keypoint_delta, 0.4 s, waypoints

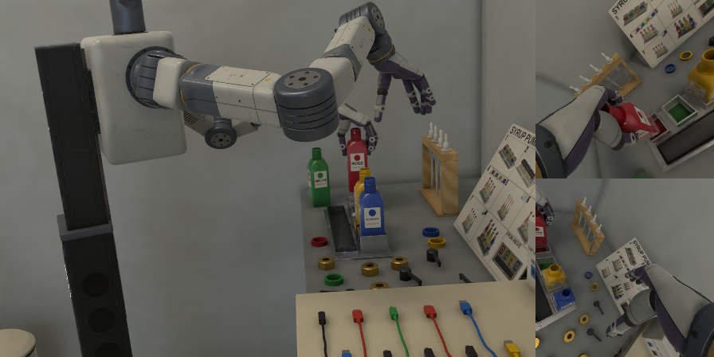R 267 235 1339, 0 100 0, 86 0 51, 96, tips 15 -12 123, 21 106 124, 4 106 125, -13 107 122, -28 104 102. L 220 398 1706, 0 100 0, -99 0 13, 50, tips 16 -13 125, 21 -77 125, 4 -77 125, -12 -77 122, -27 -73 109. Base. Camera 587, -2 26 97, 100 9 0

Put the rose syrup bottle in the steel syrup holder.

R500500500499499500499499500t500500500i500500500m500500500r500500500l500500500 L502506484513499492485499507t501458487i499524494m500514497r500505499l500500500 B500500500
